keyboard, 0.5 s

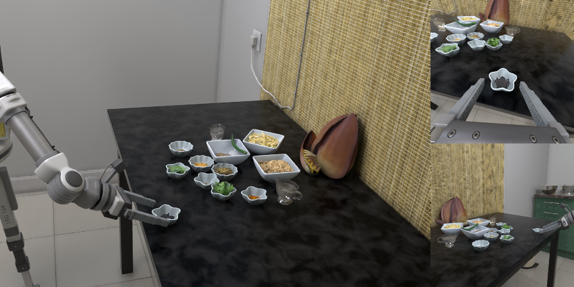R -102 677 989, 76 50 40, 47 0 -88, 80. Camera 713, 3 44 90, 100 -6 0

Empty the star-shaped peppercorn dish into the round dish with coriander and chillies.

> d2 f3 w1 q1 x40
